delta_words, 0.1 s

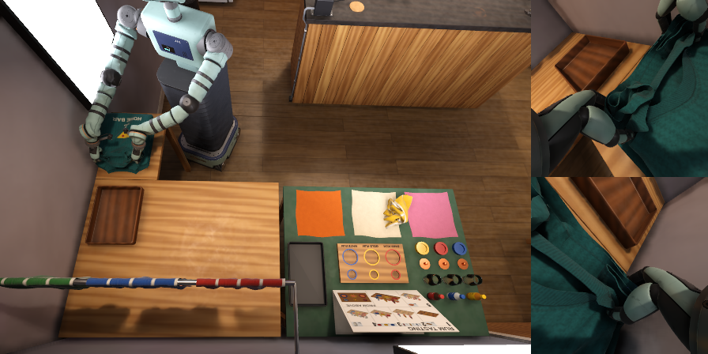R -820 1429 675, -16 94 30, -18 28 -94, 17, tips 11 24 104, 18 54 105, 4 55 105. L -620 1430 678, -12 94 31, 26 -28 92, 19, tips 13 -23 105, 17 -55 105, 4 -55 105. Base. Camera 1495, 4 93 37, 100 -4 0

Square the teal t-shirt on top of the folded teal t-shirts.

R left 1 up 1 near 1 tipaway 0 open 23t499487500i500510500m500509500 L near 1 tipaway 0 open 17t501508500i500491500m500491500 B500500500
